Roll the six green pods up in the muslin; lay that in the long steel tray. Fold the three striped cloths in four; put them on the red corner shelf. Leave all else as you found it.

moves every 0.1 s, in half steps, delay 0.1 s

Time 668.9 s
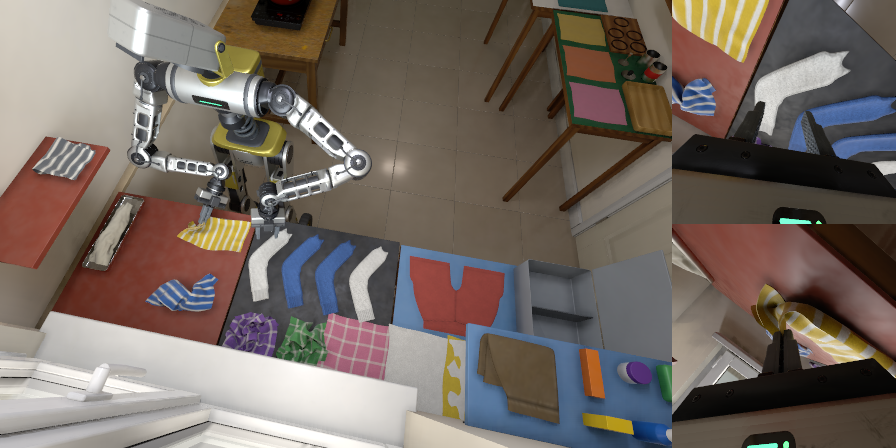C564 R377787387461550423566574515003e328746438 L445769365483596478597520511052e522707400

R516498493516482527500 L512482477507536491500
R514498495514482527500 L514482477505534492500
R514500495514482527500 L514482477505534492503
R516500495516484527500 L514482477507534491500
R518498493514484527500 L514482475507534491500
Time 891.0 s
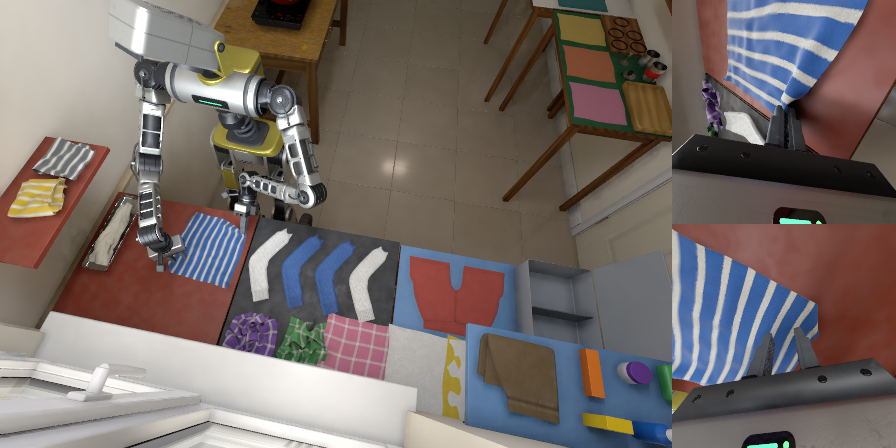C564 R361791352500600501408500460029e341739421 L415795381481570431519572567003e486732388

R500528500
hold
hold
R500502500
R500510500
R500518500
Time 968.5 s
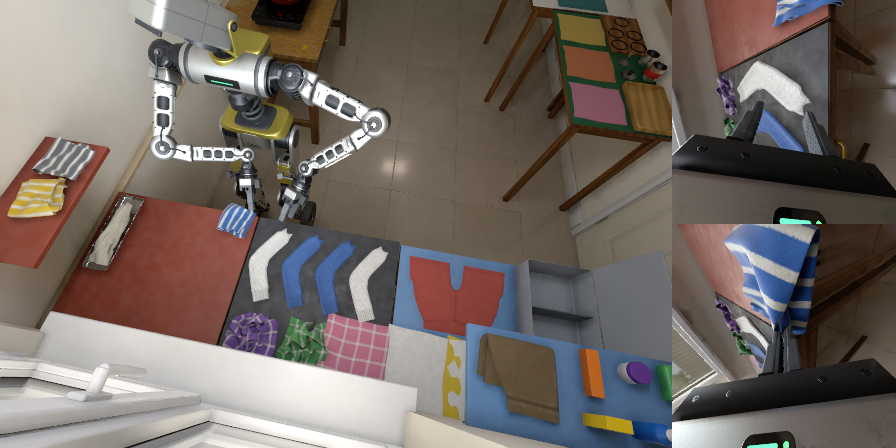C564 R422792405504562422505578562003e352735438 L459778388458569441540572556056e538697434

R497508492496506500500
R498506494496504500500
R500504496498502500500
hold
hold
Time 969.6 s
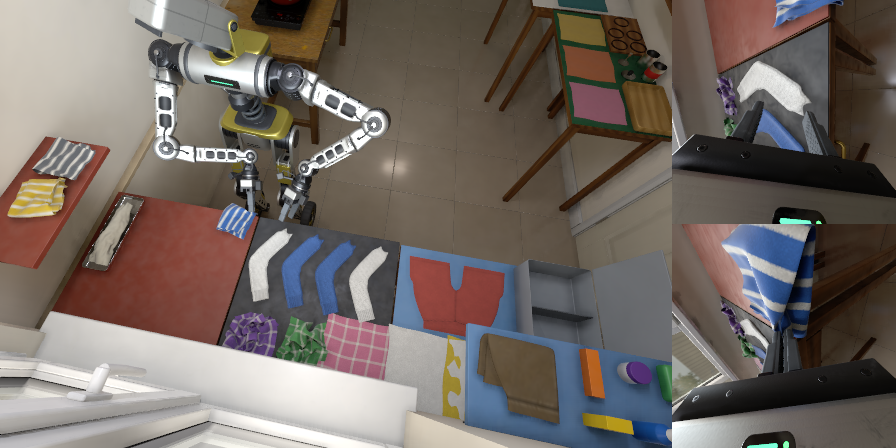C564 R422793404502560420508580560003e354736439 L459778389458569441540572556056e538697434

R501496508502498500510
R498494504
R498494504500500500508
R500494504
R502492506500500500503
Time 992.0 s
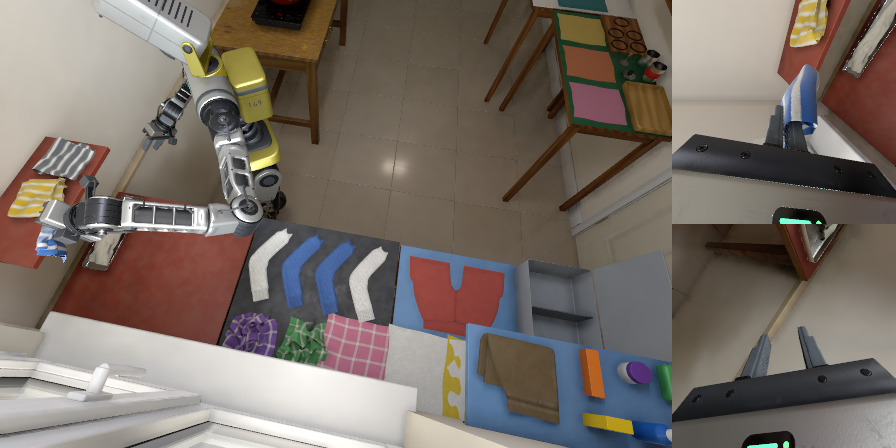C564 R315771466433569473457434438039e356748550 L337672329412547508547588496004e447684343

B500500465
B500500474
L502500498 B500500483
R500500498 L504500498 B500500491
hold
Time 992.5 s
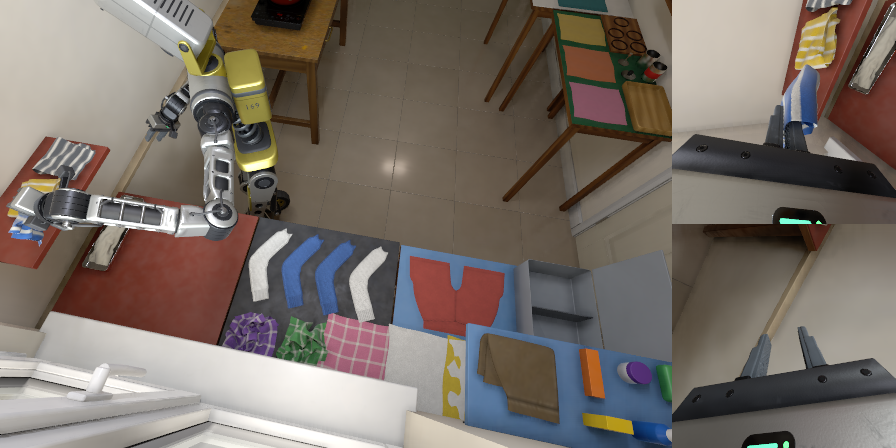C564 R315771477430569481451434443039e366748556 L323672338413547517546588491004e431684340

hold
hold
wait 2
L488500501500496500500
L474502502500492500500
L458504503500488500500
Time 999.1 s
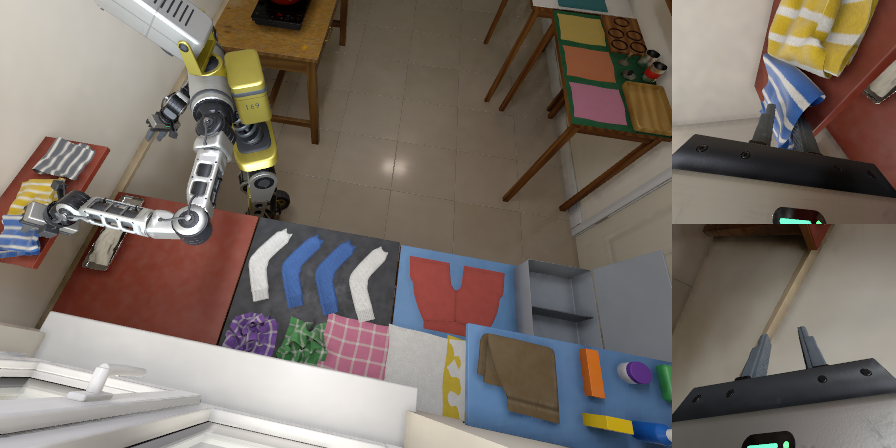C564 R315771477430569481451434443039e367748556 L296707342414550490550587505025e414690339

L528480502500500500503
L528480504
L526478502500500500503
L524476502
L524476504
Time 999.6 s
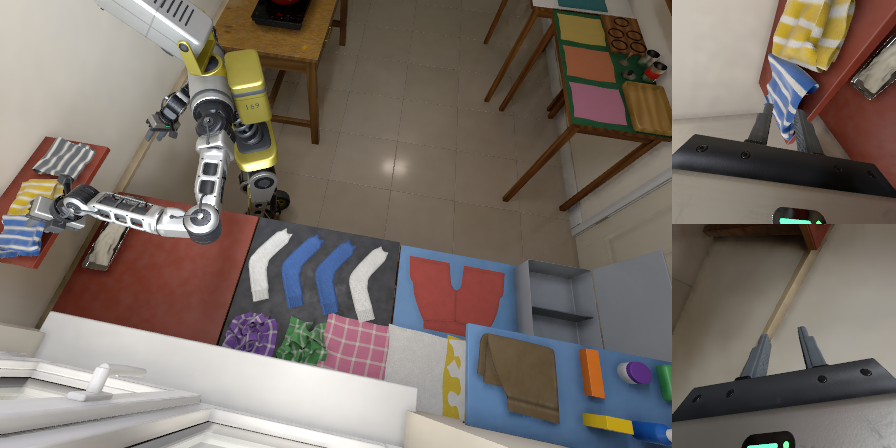C564 R315771477430569481451434443039e367748556 L304702343414550490550587505031e421688339

L524474502
L524476502500500500503
L518482503
L512488501
L506494500
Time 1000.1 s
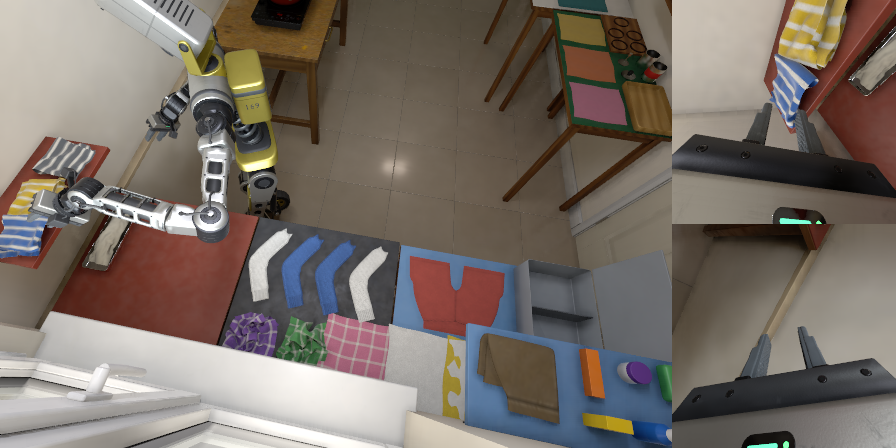C564 R315771477430569481451434443039e367748556 L310695344414550490549587505034e426686339

L502498500
hold
hold
L490502499500502502495
L482506499500502506486
L472510500501502508500
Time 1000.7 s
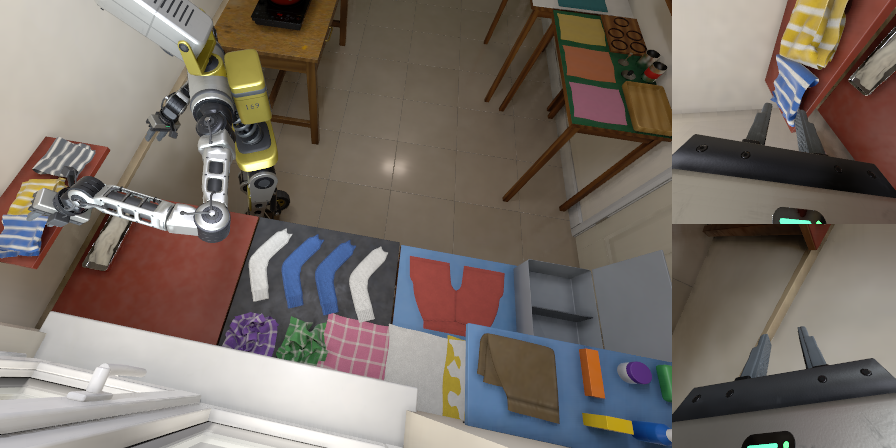C564 R315771477430569481451434443039e367748556 L310694344413549490549587505032e427686339

L466510501499504510491
L466512501499504512500
L468512498499504512496
L468516498499502512500
L470520500499500510495
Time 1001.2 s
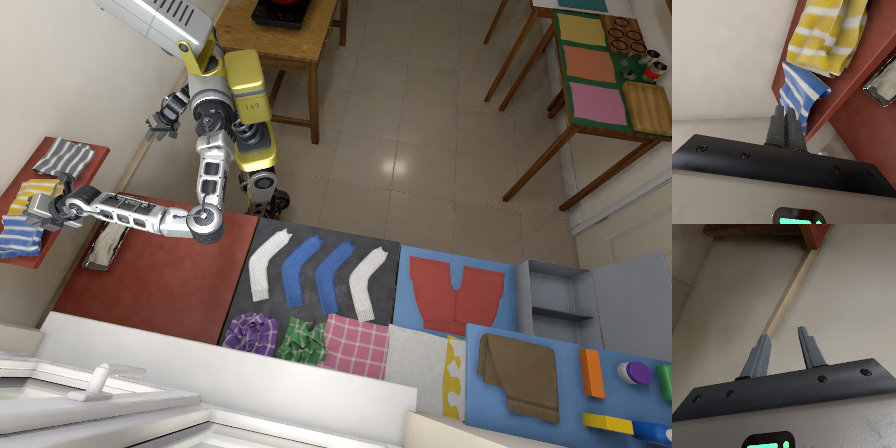C564 R315771477430569481451434443039e367748556 L301697343409541493540591503003e422688339

L476526502499500508500
L484530501500500506500
L492530501e496500498
L498526500
L500522500
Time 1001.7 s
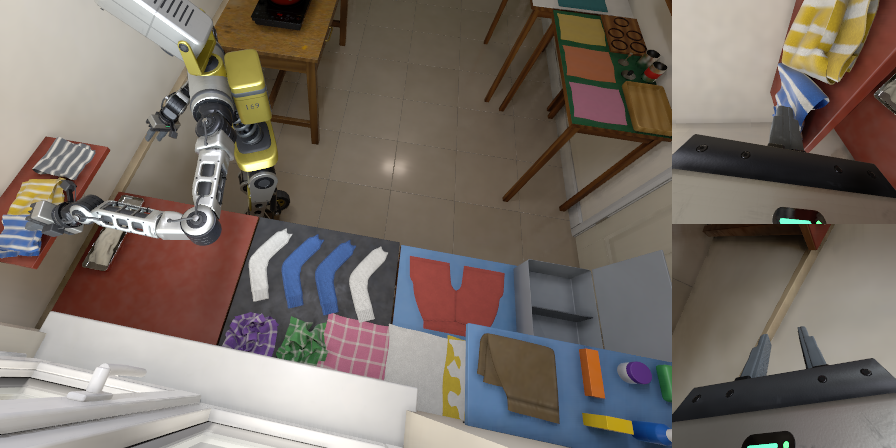C564 R315771477430569481451434443039e367749556 L296705344406535493534594503000e419690339

L498526500
L494516500
L492506501
L492498501
L494496500
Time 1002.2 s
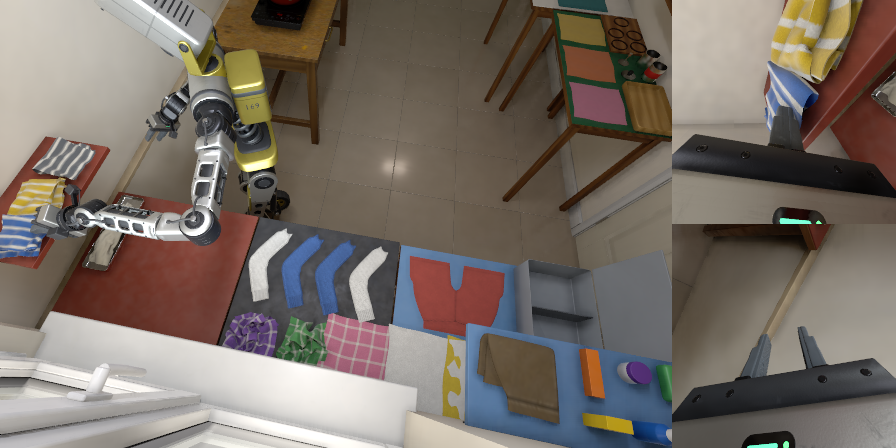C564 R315771477430569481451434443039e367749556 L294709344406534493534594503000e418691339

L498488502
L500478506
L503468512
L503462520
L506466530498502500500
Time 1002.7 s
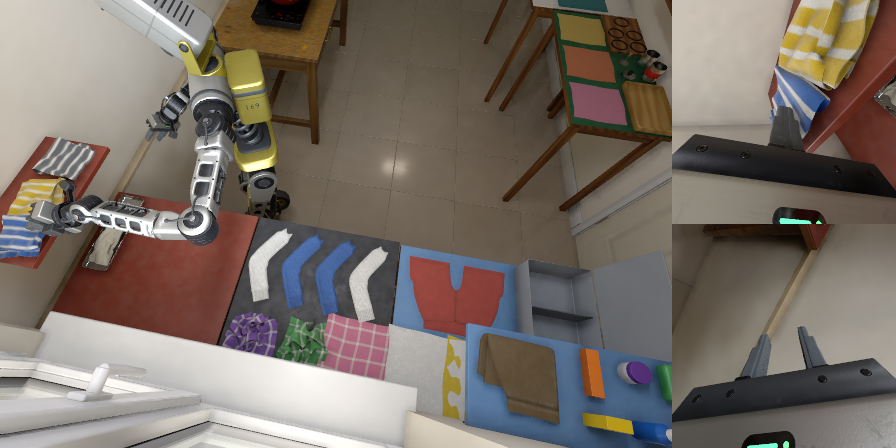C564 R315771477430569481451434443039e367749556 L294705345406534493534594503000e417690339

L507474540498506500500
L507480542500506500500
L507482546500506500500
L506486548500508500500
L506490548500508500500
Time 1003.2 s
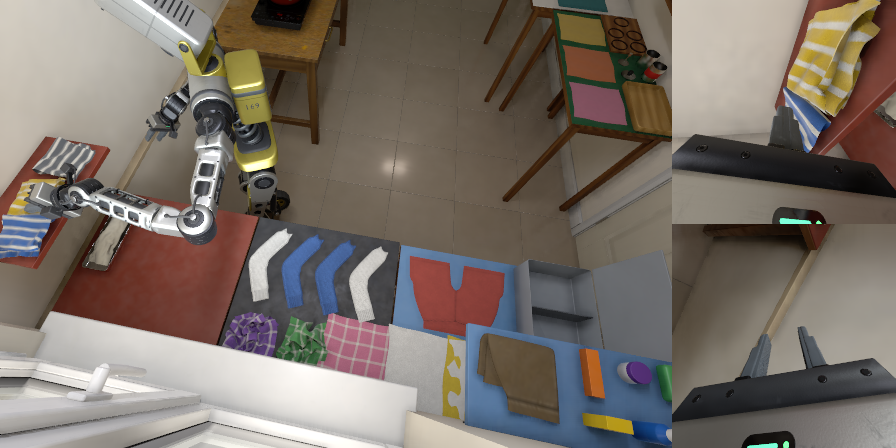C564 R315771477430569481451434443039e367749556 L296698356406534497534594501000e416689339

L504496548500506500500
L502500550500506500500
L500502550502508500500
L502504548502506500500
L501504538500504500500
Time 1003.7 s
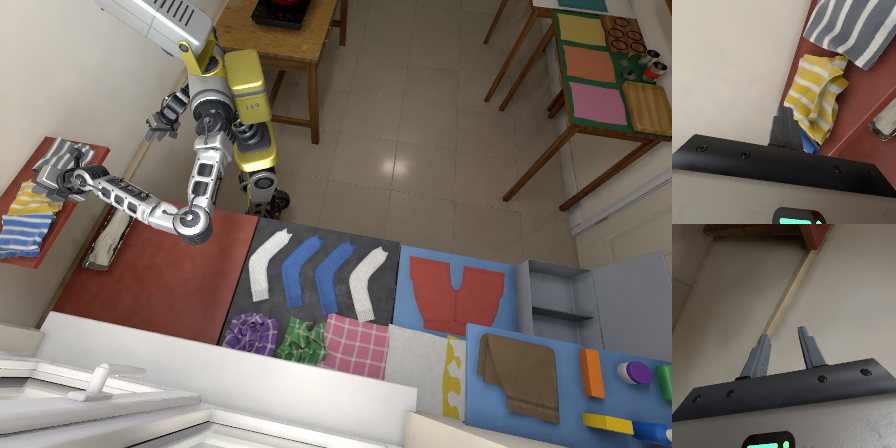C564 R315771477430569481451434443039e367749556 L297696369406534504534594499000e413690339

L500502526500504500500
L501502512
hold
L500500500
hold
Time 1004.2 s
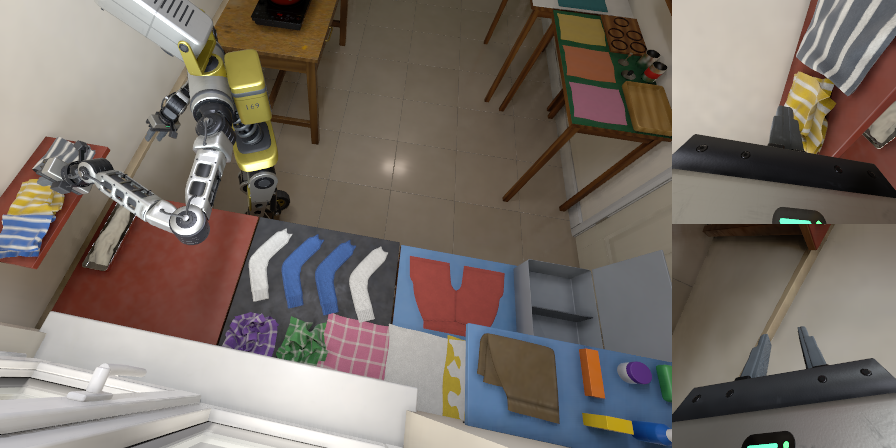C564 R315771477430569481451434443039e367749556 L297697375406534506534594498000e411690339

hold
L498504504
L497508510500502500500
L497512516500504500500
L495514518500504500500
L495518516500504500500
L495522514
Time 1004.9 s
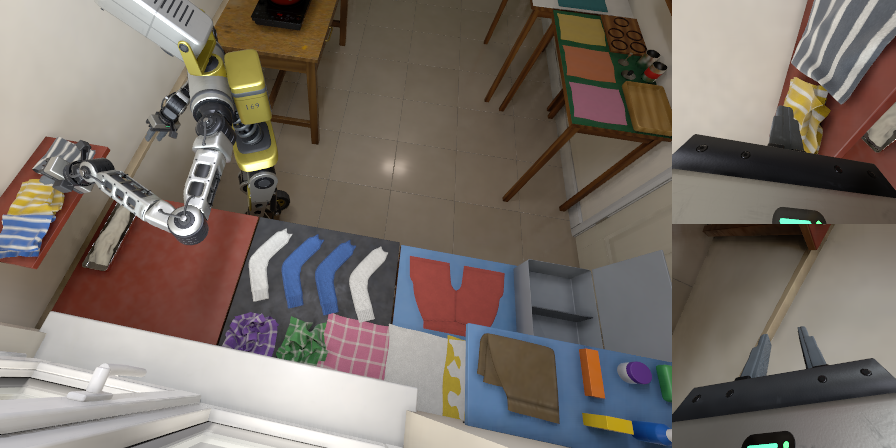C564 R315771477430569481451434443039e367749556 L296699378406534508534594497000e410691339

L497522508500502500500
L498522500
L500524494
L500524494
L500520496
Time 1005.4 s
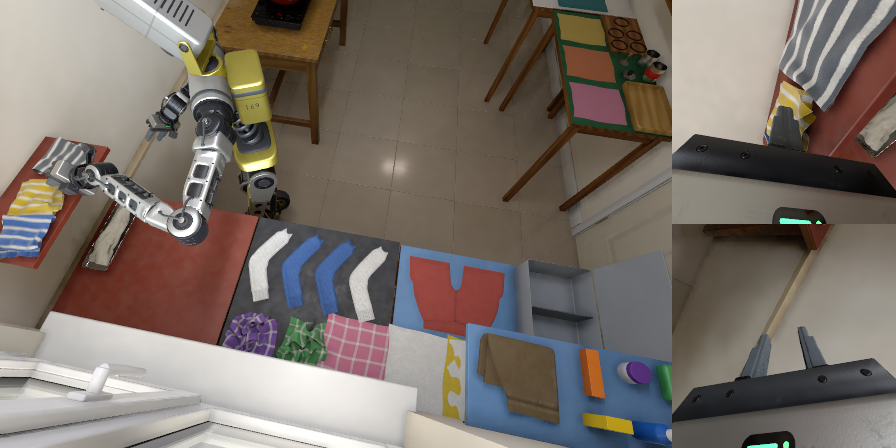C564 R315771477430569481451434443039e367749556 L295706380407534509534594497000e409693339

L500510498
L500496498
L502482498e504486498
L506468498
L510460497500500500510
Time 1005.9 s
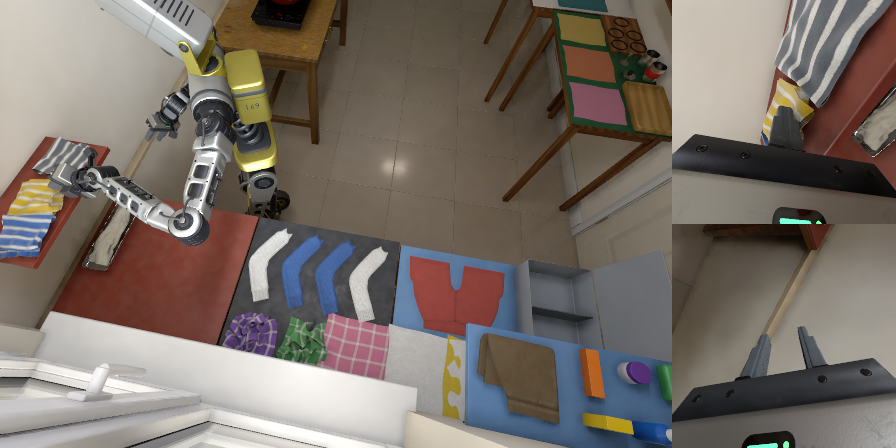C564 R315771477430569481451434443039e367748556 L295707379407534509534594497000e410693339

L517464491500498496500
L525468484500496494517
L531472482500496494500
L531476484499498492503
L523480488500498494500
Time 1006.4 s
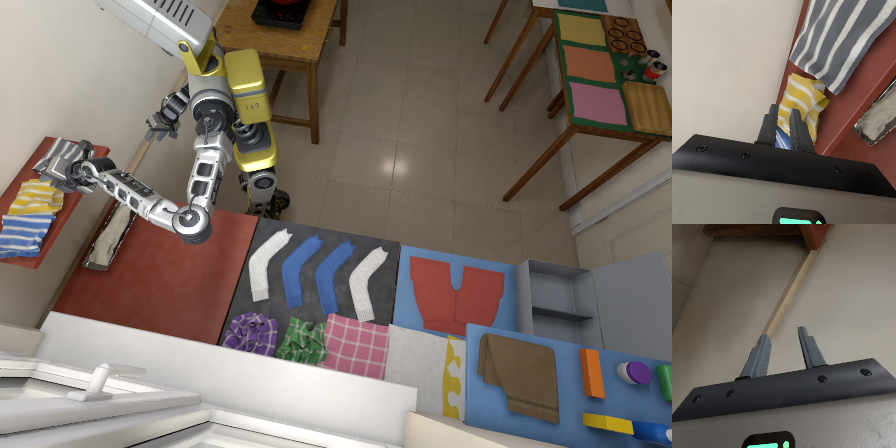C564 R315771477430569481451434443039e367748556 L301697376408538507538593498017e415689339

L515486491
L508494495500498498500
L502498498
hold
hold
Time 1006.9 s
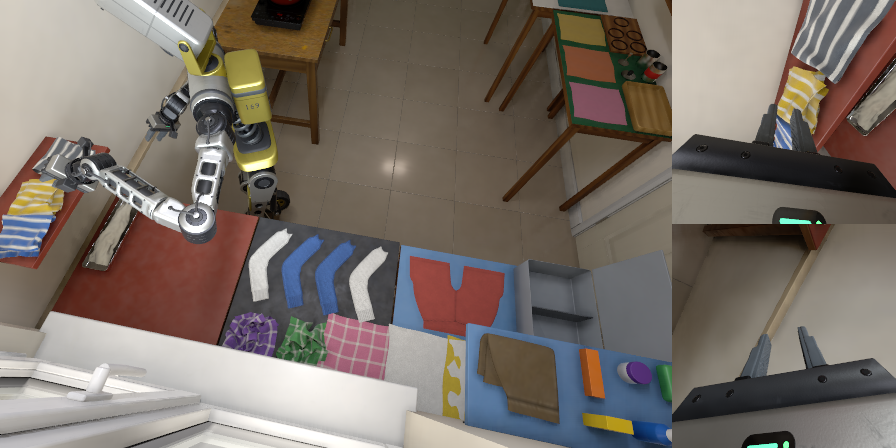C564 R315771477430569481451434443039e367748556 L305694374409541506541591498020e418687339

R500500500500500500513 L515500491500498498509
R500500500500500500525 L533498484500494498527
L548494476500490496500
R500500500500500500511 L560494470500488494517
L564494467500488494500
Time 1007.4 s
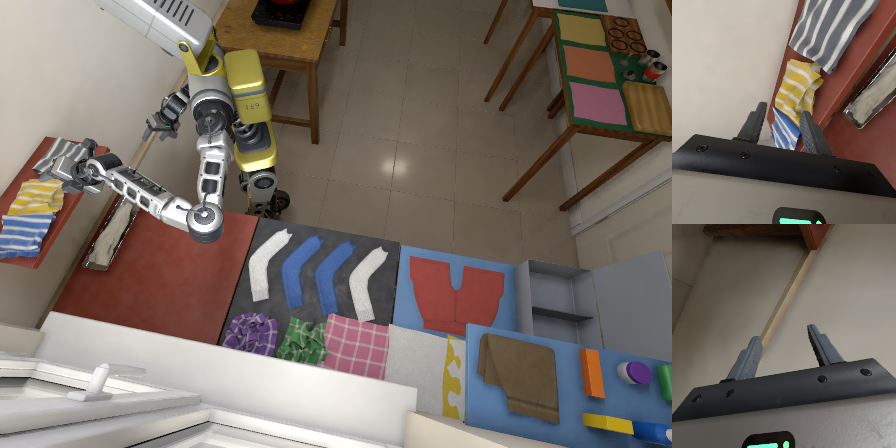C564 R315771477430569481451434443064e367748556 L311693371410543502543590500047e424686339

R500500500500500500512 L566496467499488492512
L564500467501486492500
R500500500500500500512 L564502467502484494510
L564506465502482494500
R500500500500500500511 L566508465501480492510e560506524
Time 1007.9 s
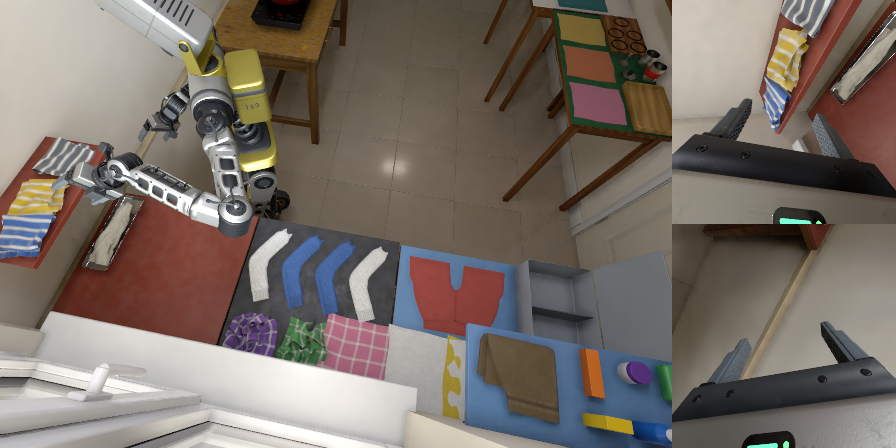C564 R315771477430569481451434443099e367748556 L329693362413548490548588506086e443684343

L564510465501480492500e556504528
L564510465501480492510e556504530
L566510465501480492500e557500536
L564510467501482492504e553504536
L550510474502486494500e540504531
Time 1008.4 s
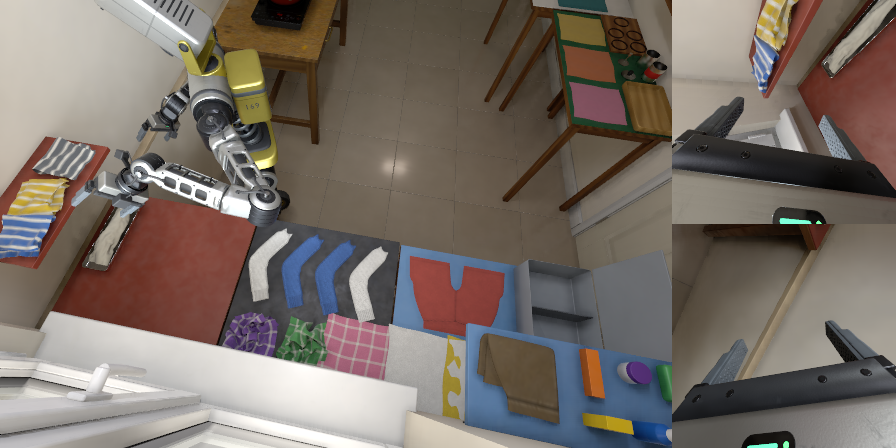C564 R315771477430569481451434443110e367748556 L348695352420554475551584517106e460685352

L533506482502490496500
L515502491
L504500496500498498500
L500500498
hold
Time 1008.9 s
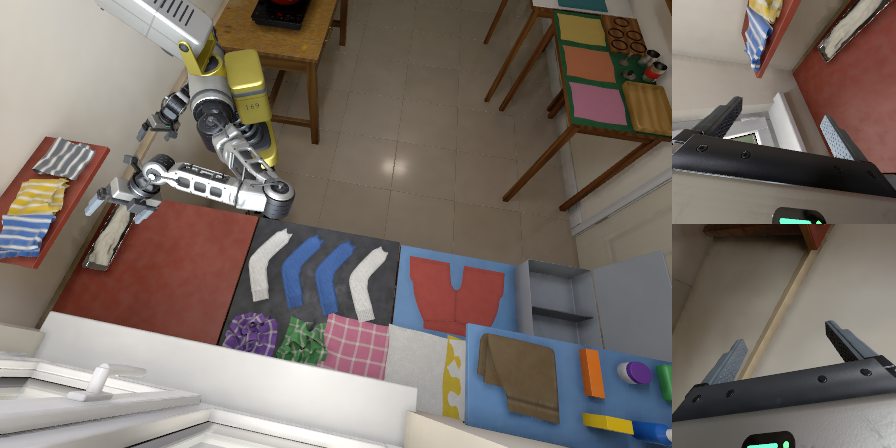C564 R315771477430569481451434443110e367748556 L356696348424557469553582522110e466686357

hold
hold
R502500500
hold
R502500500
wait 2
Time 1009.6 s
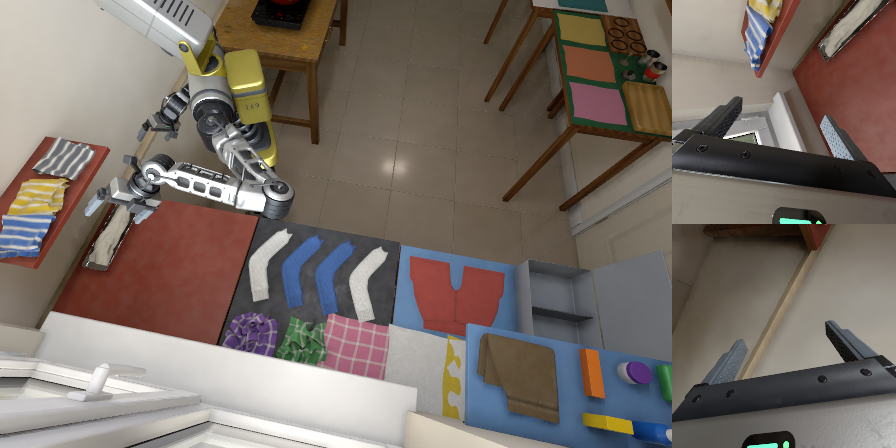C564 R315771477430569481451434443110e367749556 L356696348424557469553582522110e466686357

hold
hold
hold
hold
hold
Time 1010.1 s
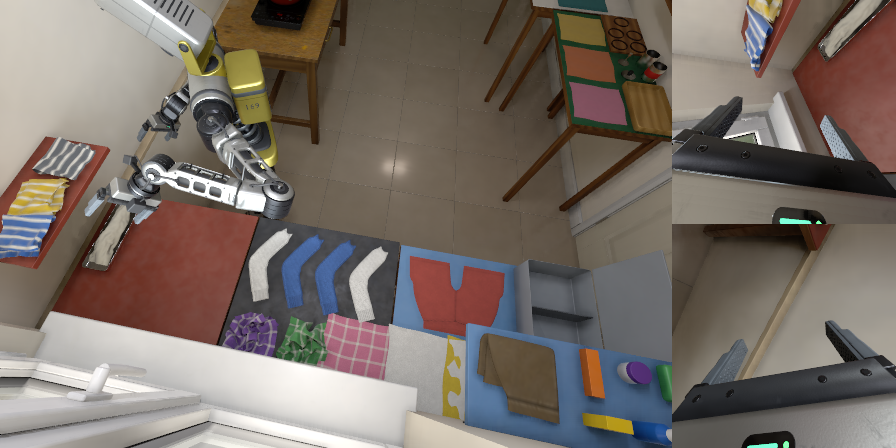C564 R315771477430569481451434443110e367749556 L356696348424557469553582522110e466686356

done
